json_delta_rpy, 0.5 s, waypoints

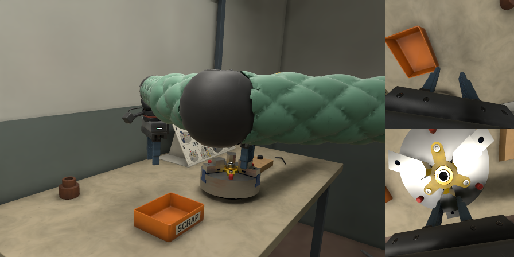R 657 94 117, 0 0 -100, 0 -100 0, 32. L 850 350 151, 0 0 -100, 87 -50 0, 46. Base. Camera 208 1048 451, 57 -80 -21, -81 -59 5

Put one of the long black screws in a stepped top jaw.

{"right": {"position": {"x": -0.2, "y": -0.5, "z": 9.1}, "rotation": {"roll": 0.0, "pitch": 0.1, "yaw": 0.0}, "grip": 0.42}, "left": {"position": {"x": -0.1, "y": 0.1, "z": 0.1}, "rotation": {"roll": 0.1, "pitch": 0.0, "yaw": 0.0}}}
